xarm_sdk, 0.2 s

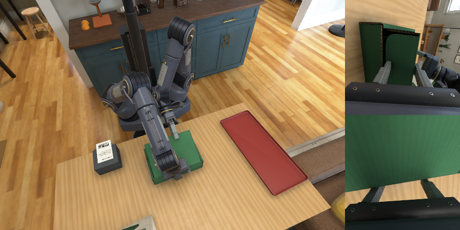R 547 -6 57, -6 21 -98, 0 98 21, 82. L 387 35 123, 85 1 -53, 53 0 85, 52. Base. Camera 847 -93 901, -60 16 -78, 34 94 -6
right.set_servo_cartesian([546.5, -6.4, 56.7, 167.9, -3.6, -179.5])
right.set_gripper_position(631)
left.set_servo_cartesian([387.5, 35.5, 122.6, 122.0, -0.2, 90.4])
left.set_gripper_position(400)
base.move(0.0, 0.0, 0.0)

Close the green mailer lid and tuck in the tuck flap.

right.set_servo_cartesian([544.7, -6.1, 56.2, 167.9, -4.1, -179.1])
left.set_servo_cartesian([386.5, 34.5, 116.5, 119.6, 0.0, 90.4])
left.set_gripper_position(376)
base.move(-0.1, 0.0, 0.0)
